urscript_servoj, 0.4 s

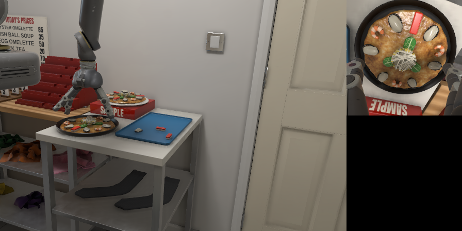R joints 28 45 36 125 -66 34 -63, 482 33 69, 0 1 -100, -30 95 1, 152, tips 0 -92 176, 30 123 159, 0 89 178, -30 124 157. Torso joints 861. Base. Camera -378 -673 379, 90 35 -27, 38 -92 6
servoj([0.4923, 0.7821, 0.6325, 2.1787, -1.1576, 0.5893, -1.0980])
rq_move(0)
set_thumb([0.000, -0.092, 0.176])
set_index([0.030, 0.123, 0.159])
set_middle([0.000, 0.089, 0.178])
set_ring([-0.030, 0.124, 0.157])
set_torso([0.861])
set_base([0.000, 0.000, 0.0000])

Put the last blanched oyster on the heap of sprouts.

servoj([0.5207, 0.7526, 0.6639, 2.1896, -1.1277, 0.6127, -1.1368])
rq_move(47)
set_thumb([0.000, -0.074, 0.175])
set_index([0.030, 0.125, 0.157])
set_middle([0.000, 0.069, 0.177])
set_base([0.000, 0.000, -0.0005])
